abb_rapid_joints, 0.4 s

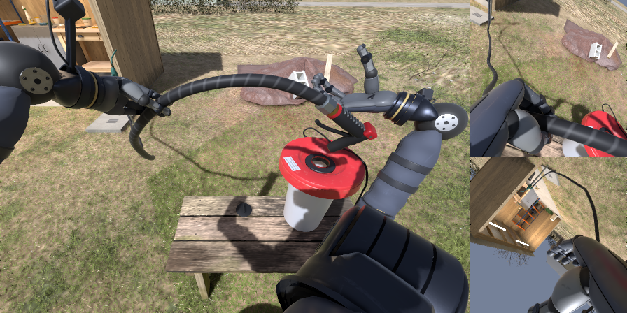R joints 3 38 89 119 -81 87 -26, 289 -568 1211, 69 14 71, 71 5 -70, 85, tips 15 -3 124, 21 97 125, 4 97 125, -12 98 121, -28 97 106. L joints 85 -2 -55 80 71 -66 84, 513 -245 1150, -36 -77 -52, -93 30 20, 1, tips 3 -33 122, 21 -47 123, 3 -50 125, -11 -67 121, -21 -94 105. Torso joints 616. Head -45 39. Camera 115 -62 1338, 55 -55 -63, -70 -71 0
T_ROB_R: MoveAbsJ [2.8,38.3,88.8,118.8,-80.8,87.0,-26.5], vmax, fine, tool0;
T_ROB_R: g_MoveTo 84.8;
T_ROB_R: Set_thumb [14.7,-3.0,124.4];
T_ROB_R: Set_index [21.2,96.7,125.5];
T_ROB_R: Set_middle [3.9,97.0,125.0];
T_ROB_R: Set_ring [-12.5,97.7,121.4];
T_ROB_R: Set_little [-27.6,97.3,106.0];
T_ROB_L: MoveAbsJ [84.5,-2.1,-55.1,79.6,71.4,-65.6,84.0], vmax, fine, tool0;
T_ROB_L: g_MoveTo 1.1;
T_ROB_L: Set_thumb [2.7,-32.7,122.1];
T_ROB_L: Set_index [20.7,-47.4,123.0];
T_ROB_L: Set_middle [3.0,-50.1,125.0];
T_ROB_L: Set_ring [-11.5,-67.1,121.1];
T_ROB_L: Set_little [-20.6,-93.5,104.8];
Set_torso [616.0];
Set_head [-44.8,39.0];

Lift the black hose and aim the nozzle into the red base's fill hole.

T_ROB_R: MoveAbsJ [-1.8,32.3,96.0,123.7,-82.3,91.6,-11.4], vmax, fine, tool0;
T_ROB_R: g_MoveTo 84.4;
T_ROB_R: Set_thumb [14.8,-3.0,124.5];
T_ROB_R: Set_index [21.2,96.9,125.4];
T_ROB_R: Set_middle [3.9,97.1,125.0];
T_ROB_R: Set_ring [-12.4,97.9,121.4];
T_ROB_R: Set_little [-27.7,98.2,105.9];
T_ROB_L: MoveAbsJ [88.8,-1.8,-58.8,81.1,72.8,-65.1,94.1], vmax, fine, tool0;
T_ROB_L: g_MoveTo 0.0;
T_ROB_L: Set_thumb [21.1,-79.8,97.7];
T_ROB_L: Set_index [19.4,-28.7,112.9];
T_ROB_L: Set_middle [5.2,-35.8,117.4];
T_ROB_L: Set_ring [-11.6,-61.1,119.4];
T_ROB_L: Set_little [-27.6,-79.0,109.4];
Set_torso [617.1];
